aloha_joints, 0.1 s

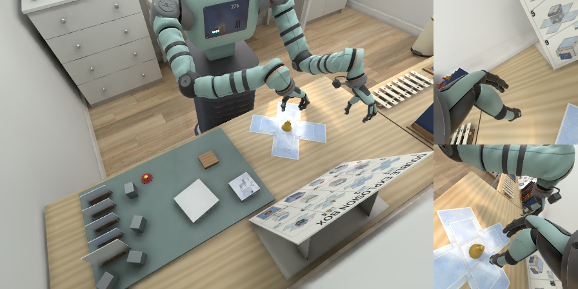R joints 70 14 -47 79 90 -85 11, 492 114 129, -1 0 -100, 21 98 0, 52, tips 12 7 105, 18 72 105, 4 72 105. L joints 40 17 9 95 36 -112 68, 599 319 108, 8 -9 -99, -86 -52 -2, 50, tips 13 -10 105, 18 -73 106, 4 -73 105. Torso joints 240. Base. Camera 992 -318 740, -58 15 -80, 33 94 -7
[0.694, 0.300, 0.152, 1.650, 0.623, -1.949, 1.193, 0.62, 0.013, -0.010, 0.105, 0.018, -0.073, 0.106, 0.004, -0.073, 0.105, 1.222, 0.247, -0.812, 1.386, 1.577, -1.475, 0.193, 0.65, 0.012, 0.007, 0.105, 0.018, 0.072, 0.105, 0.004, 0.072, 0.105, 0.240, 0.000, 0.000, 0.000]

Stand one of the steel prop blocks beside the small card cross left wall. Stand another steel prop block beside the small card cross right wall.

[0.742, 0.300, 0.103, 1.576, 0.707, -1.823, 1.085, 0.68, 0.013, -0.005, 0.105, 0.018, -0.073, 0.106, 0.004, -0.073, 0.105, 1.244, 0.298, -0.784, 1.409, 1.583, -1.487, 0.378, 0.69, 0.012, 0.005, 0.105, 0.018, 0.074, 0.105, 0.004, 0.074, 0.105, 0.239, 0.000, 0.000, 0.000]
